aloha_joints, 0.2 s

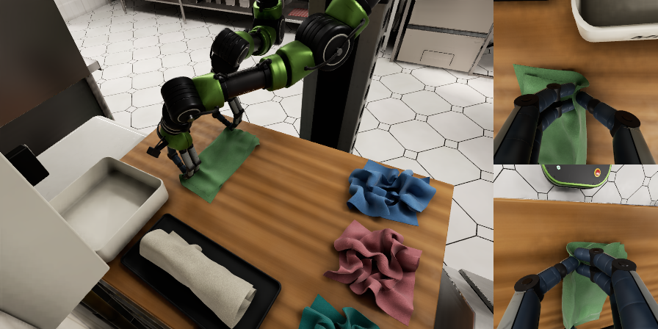R joints -10 -15 126 -27 -103 -92, 384 -184 31, 12 26 -96, -14 96 24, 0, tips 0 -5 142, 12 7 144, -12 6 144. L joints -36 43 48 29 -72 112, 602 -189 31, 9 11 -99, -13 -98 -12, 0, tips 0 9 143, 12 -8 145, -12 -6 144. Torso joints 686. Base. Camera 960 251 600, -57 -39 -72, -50 87 -7
[-0.620, 0.746, 0.830, 0.500, -1.261, 1.947, 0.00, 0.000, 0.009, 0.143, 0.012, -0.008, 0.145, -0.012, -0.006, 0.144, -0.176, -0.270, 2.205, -0.472, -1.790, -1.608, 0.00, 0.000, -0.005, 0.142, 0.012, 0.007, 0.144, -0.012, 0.006, 0.144, 0.686, 0.000, 0.000, 0.000]

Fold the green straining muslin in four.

[-0.630, 0.766, 0.770, 0.507, -1.220, 1.934, 0.00, 0.000, -0.012, 0.131, 0.012, 0.008, 0.137, -0.012, 0.009, 0.137, -0.147, -0.268, 2.185, -0.468, -1.785, -1.620, 0.00, 0.000, 0.013, 0.132, 0.012, -0.008, 0.137, -0.012, -0.007, 0.137, 0.686, 0.000, 0.000, 0.000]
